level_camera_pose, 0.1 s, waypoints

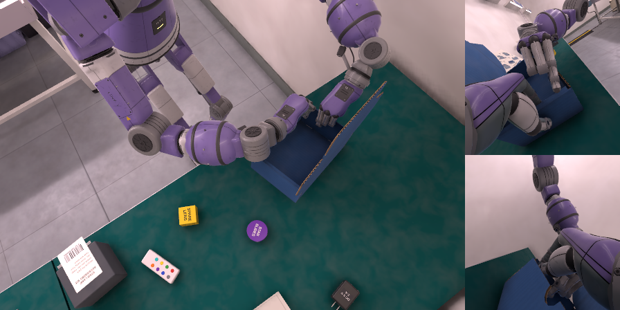R 134 752 434, 59 77 26, 41 -56 72, 0, tips 16 50 123, 15 63 128, 6 45 65, -10 43 57. L 181 781 412, -17 96 -21, 65 27 71, 3, tips 16 -32 124, 17 -55 123, 7 -46 60, -10 -43 55. Base. Camera 830, -10 92 38, 99 10 0
R533688359559577526541444572000t500500500i500500500m500500500r500500500 L545695353483596479565527571003t500500500i500500500m500500500r500500500 B500500500

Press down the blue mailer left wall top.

R533690358557578525542445572000i503482496m500499502r500499501 L545699353482596481565527571000t500488496i501504499m500502503
